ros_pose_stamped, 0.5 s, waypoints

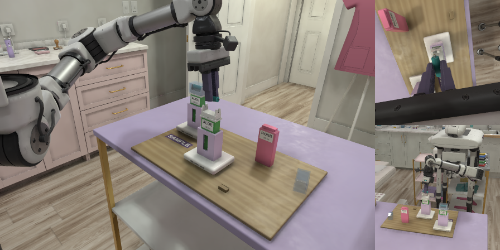R 675 -111 216, 1 -14 -99, -100 -4 -1, 12. Camera 188 -542 453, 61 65 -45, 73 -68 1
pose: {position: {x: 0.6750, y: -0.1111, z: 0.2158}, orientation: {x: 0.720, y: -0.690, z: 0.054, w: 0.048}}
gripper: {position: 0.0124}

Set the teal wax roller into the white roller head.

pose: {position: {x: 0.6744, y: -0.1111, z: 0.1982}, orientation: {x: 0.723, y: -0.687, z: 0.055, w: 0.048}}
gripper: {position: 0.0000}
